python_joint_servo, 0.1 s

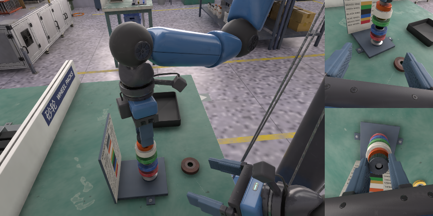R joints -7 14 94 0 -109 15, 514 -158 179, 0 0 -100, 13 99 0, 35. L joints -7 -10 87 74 -55 88, 444 -8 130, 40 -85 -35, -90 -43 0, 93. Torso joints 816. Camera 634 171 531, -36 -70 -62, -87 49 -4
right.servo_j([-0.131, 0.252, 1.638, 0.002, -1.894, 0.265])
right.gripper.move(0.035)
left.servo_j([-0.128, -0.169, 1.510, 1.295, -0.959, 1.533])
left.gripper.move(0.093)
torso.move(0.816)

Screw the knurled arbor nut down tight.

right.servo_j([-0.132, 0.254, 1.634, 0.001, -1.888, 0.528])
right.gripper.move(0.000)
left.servo_j([-0.127, -0.168, 1.508, 1.295, -0.959, 1.533])
